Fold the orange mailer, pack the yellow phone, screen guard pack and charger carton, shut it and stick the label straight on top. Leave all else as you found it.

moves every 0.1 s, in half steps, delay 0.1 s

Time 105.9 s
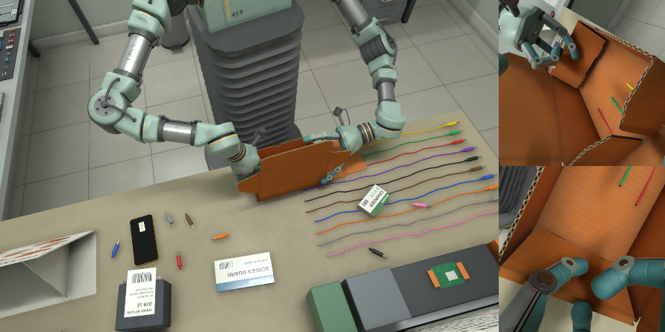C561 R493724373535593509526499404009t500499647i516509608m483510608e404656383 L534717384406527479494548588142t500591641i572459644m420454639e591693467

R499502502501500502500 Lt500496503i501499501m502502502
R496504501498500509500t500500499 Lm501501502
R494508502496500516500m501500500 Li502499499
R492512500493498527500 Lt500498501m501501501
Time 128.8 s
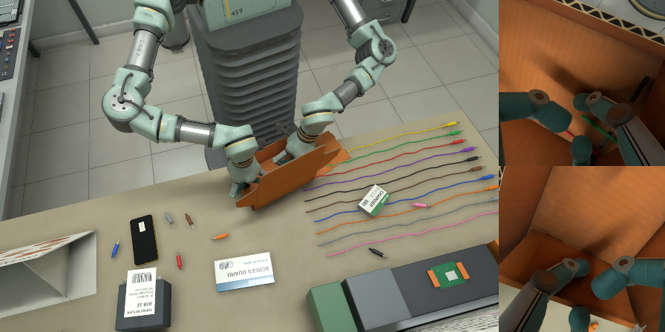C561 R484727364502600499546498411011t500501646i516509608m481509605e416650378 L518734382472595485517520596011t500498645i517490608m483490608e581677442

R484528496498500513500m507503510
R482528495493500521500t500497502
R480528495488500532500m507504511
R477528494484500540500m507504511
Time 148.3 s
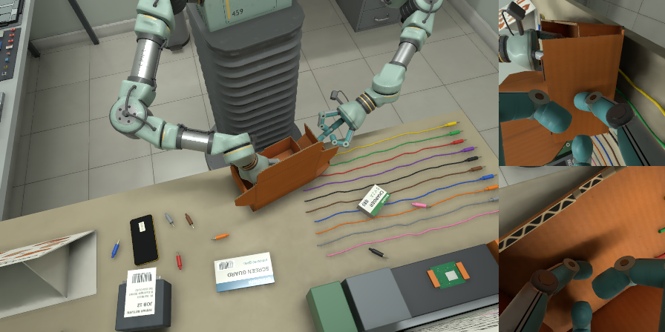C561 R497735372528596509582481446012t500504643i516510609m483509608e413665383 L541714394421545458507575566010t500500646i517490608m483491608e617662478

Rt500467513 L466490483538476533500e483534490
Rt500468513 L466492483539476535500e481536491
L468496484541478534500e481536491
Rt500467514 L469496486541478534500e482530488
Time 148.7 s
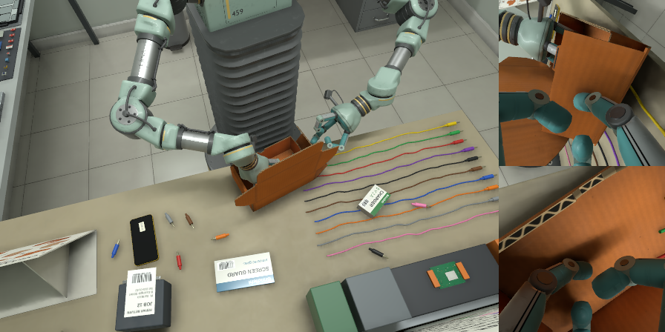C561 R497735372528596509582481446012t500504642i516510609m483509608e414665384 L536712392419539456484557580010t500498646i517490608m483491608e614668477

L469496486538480533500t500501501e482528488
L473498487535482528500t500502501e485524490
Rt500466514 L476498490529486523500e485522492
Rt500465514 Lt500503502
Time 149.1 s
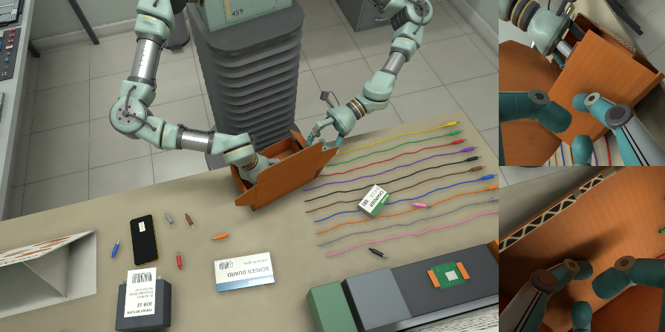C561 R497735372528596509582481446012t500504643i516510609m483509608e413665384 L532712390417535456470540587011t500498646i517490608m483491608e612670476

Rt500464514
Rt500463514 Lt500504502
hold
Rt500462513
Rt500463513 Lt500503502
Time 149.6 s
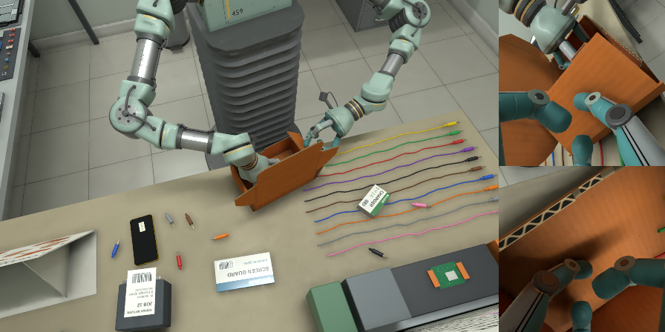C561 R497735371528596509582481446012t500504644i516510609m483509608e413665383 L531712389417534455466533588010t500499646i517490608m483491608e611672475

L495500497502500501500t500503502
Rt500464512 L491500496508498506500
L486500494514494513500
L476500488524490518500e485522490
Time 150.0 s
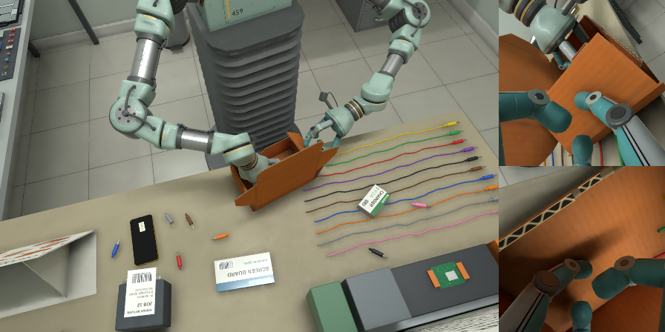C561 R497735371528596509582481446012t500504644i516510609m483509608e413665383 L531712389417533456465531589009t500500647i517490608m483491608e611672475

Rt500465513 L466502483531488522500e479528483
Rt500465513 L454506478538486523500e471528471
L446512472539486520500e472514458
L451516474535488507500t500502501
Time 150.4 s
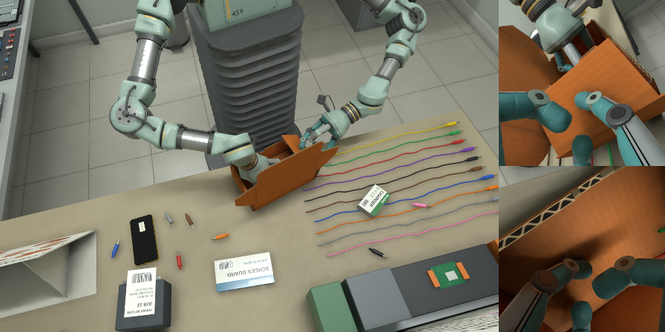C561 R497735371528596509582481446012t500503644i516510609m483509608e413665383 L526712387416531456457512590010t500500647i517490608m483491608e608676472

L461520480530492489500
L476520488525496472500
L482520495525498462500t500501500m500499501
L487522498527500455500m499499502
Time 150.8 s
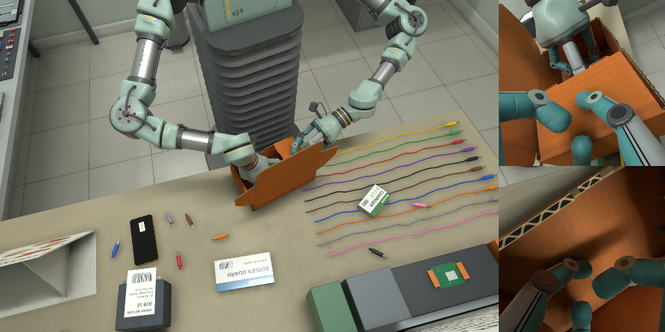C561 R497735371528596509582481446011t500503644i516510609m483509608e413665383 L522715384419539457453501588009t500501648i517490608m485491606e607670465

L492524500528500453500
L497524503528502451500t500500499m497500503
Rt500464513 L503522503528502451500m498500503
L505520505528502451500
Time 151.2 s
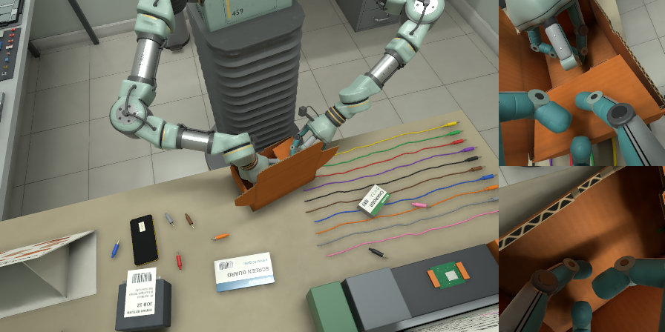C561 R497735371528596509582481446012t500503644i516510609m483509608e413665384 L521718384431562463453500588010t500501647i517490608m484490606e604645448

L507516504528500451500t500500501m499500503
L509514504525500449500m499500503
L509514504526500451500t500500501
L509512504521500457500m500500501
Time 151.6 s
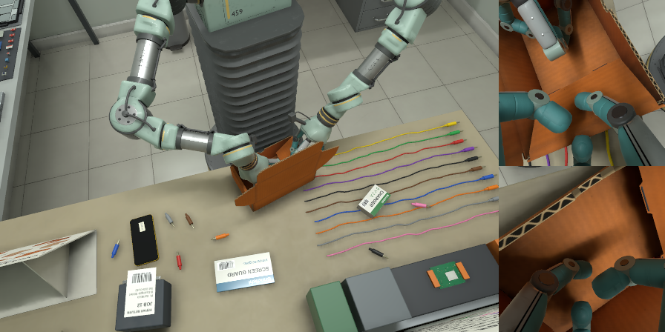C561 R497735371528595509582481446012t500503644i516510609m483509608e413665383 L521722385448581474454499589010t500500647i517490608m483490609e587622433

L509508502517498464500m501500498e422460466
L507506502512500476500e453482480
hold
Lt500499500
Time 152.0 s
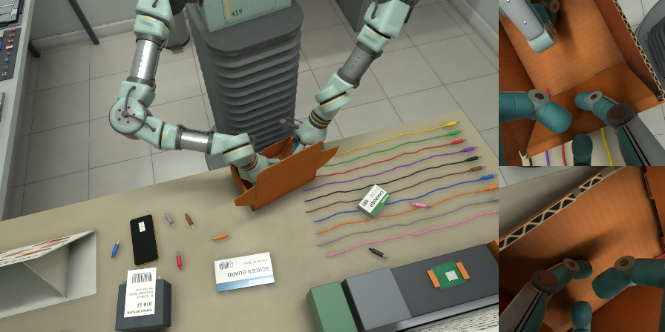C561 R497735371529595509582481446012t500503644i516510609m483509608e414665383 L523723385466592482453500588010t500501647i517490608m483490609e573613426

Rt500463513
hold
Lt500498499
hold
L507504502502500493500
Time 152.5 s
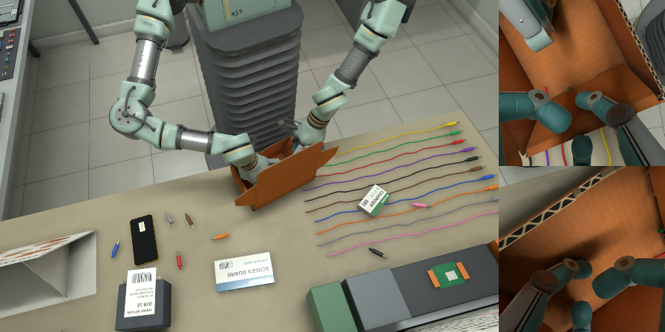C561 R497735371529595509582481446012t500503644i516510609m483509608e414665383 L523724386468593483453500588010t500501648i517490608m483490608e571612426

L511508501506500486500t500498499
L513516502514500475500e467506485
Rt500462514 L513524502518500468500e454518478
L514530504522502460500e443522475
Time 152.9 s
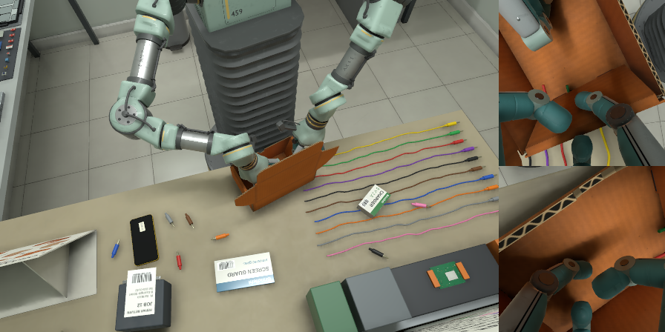C561 R497735372529595509582481446012t500504643i516510609m483509608e414665383 L523724386475596487453500588010t500501647i517490608m483490608e566611424

L516536504523502458500t500498499e434532471
Rt500461513 L518536505525502456500e430536472
Rt500462513 L521536509526502453500e432546473
Rt500463513 L526536509526500451500e437558474
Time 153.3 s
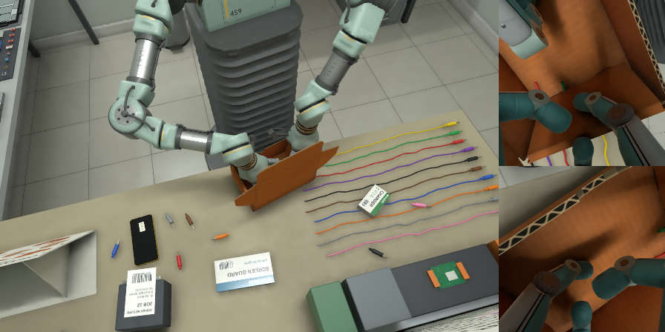C561 R497735372529595509582480446012t500505644i516510609m483509608e414665383 L523726385492600495453500588012t500499646i517490608m481491607e558612421

L530534510526500453500e440560478
Rt500463513 L530532512523500458500t500502502m504499502e449560481
Rt500464513 L530530512522500467500e456554485
L529528513516502477500t500504503m507500501e474544491
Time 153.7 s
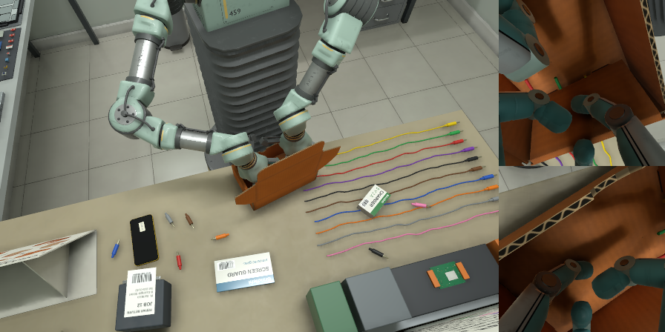C561 R497735372529595509582480446012t500504644i516510609m483509608e414666383 L523727386514599506453501588015t500496644i517490608m479490607e548617418

Lt500506504m508500501
Rt500465512 L528524511t500507505m508501501
L529524513505500496500t500508505m509501501
L529524513t500509506
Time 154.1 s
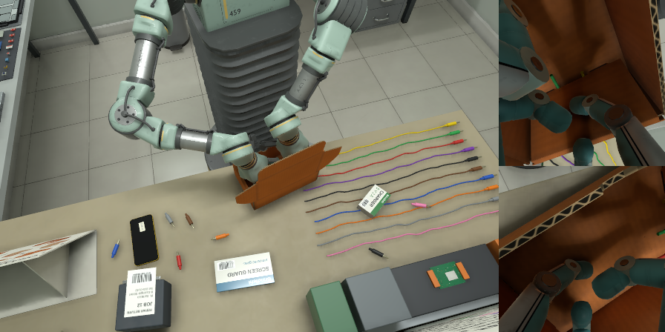C561 R497735372529595510582480446012t500504644i516510609m483509608e414665383 L524727386523597511454501589015t500495643i517490608m480490608e544620417

Rt500465513 Lt500509506m508499501
Lt500510506m508500501
Lt500511507
Rt500465513 Lt500513507m508500501
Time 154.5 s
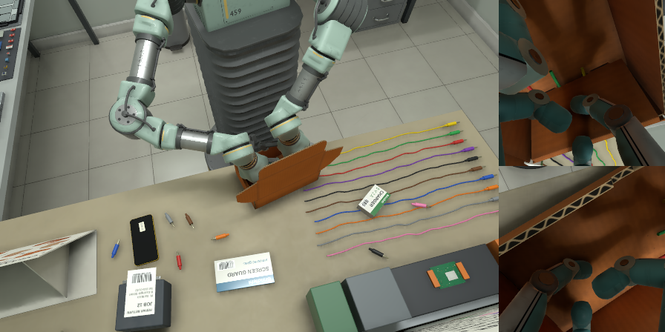C561 R497735372529595510582481446012t500503644i516510609m483509608e414665383 L525727386524596510453502588013t500495644i517490608m482490609e544620417

Lt500513508
L520524513505500503500t500514508
L520518511502502508500t500515508m509499499e538518504
Rt500464513 L519510509497504518500e571516509
L519500507492506529500t500516508e605512518
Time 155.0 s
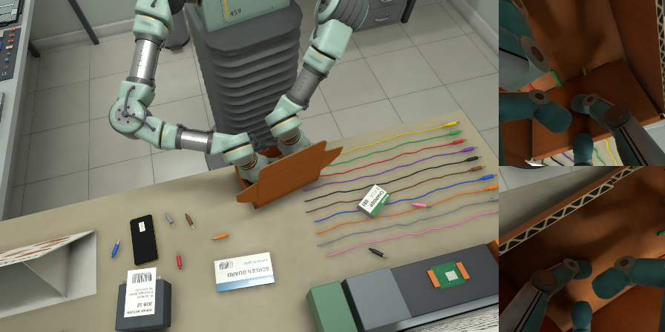C561 R497735372529595510582481446012t500503644i516510609m483509608e414665383 L525726385522597509454503589011t500497645i517490608m484492609e546620417

L518490505486508539500t500516508m508498498e633514529
L516484504483508544500t500516507e651528540
Rt500464513 L514484504480506547500t500516506m506498498e653536550
L514486506479504550500t500514505
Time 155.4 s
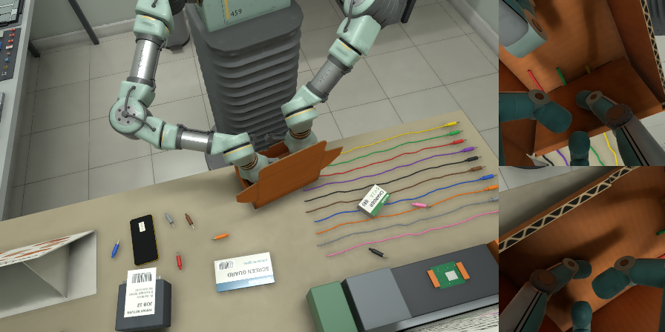C561 R497735372529595510582481446011t500503644i516510609m483509608e414665383 L526725385506600501456501590008t500503649i517490608m490491607e560620420

Rt500464513 L512488507477502550500m501499499
L510490507477502550500m493500501
L510492507478502548500t500506502m492500502
Rt500464513 L508496506480500541500t500501500m493501501
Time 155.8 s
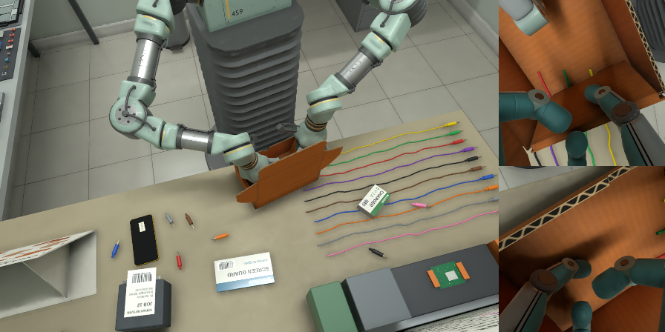C561 R497735372528595510582481446011t500502644i516510609m483509608e414665383 L527723385477597489457500590016t500513653i517490608m488491607e585627430

L508502506485500533500t500499500m496500501
L505514505490500522500t500497499
L505524503t500495498
Rt500464512 L504524501
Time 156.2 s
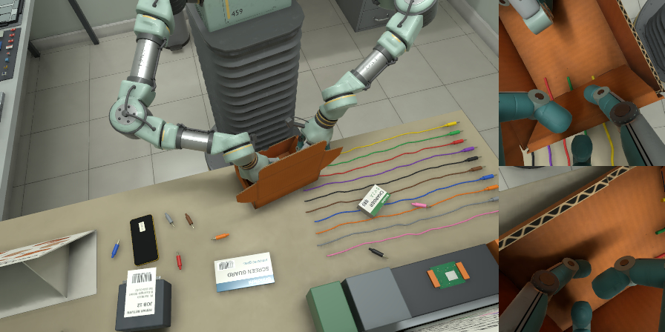C561 R497735372529595509582481446011t500502645i516510609m483509608e414665383 L527723386464592483457500590016t500510652i517490608m484491608e593633436

Lt500495498
Rt500465512 L506516500t500494497
Lt500493497
Lt500492496
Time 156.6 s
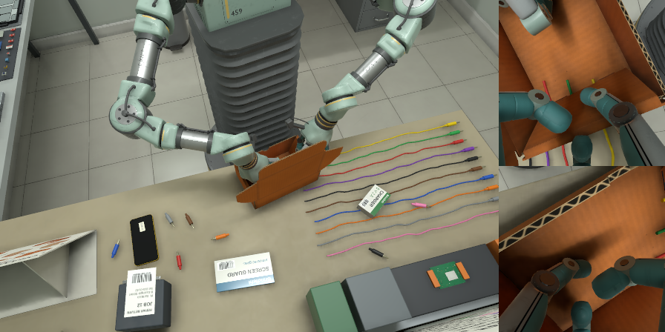C561 R497735372529595509582481446011t500503645i516510609m483509608e414665383 L526725386463591483457499590013t500506649i517490608m484490608e593635436

Rt500466512 Lt500492496
Lt500491495
L510514499502502493500t500491495
Rt500466512 L510516499506502484500
Rt500467512 L513520501511502472500t500492496m500500502
L513524501516504462500
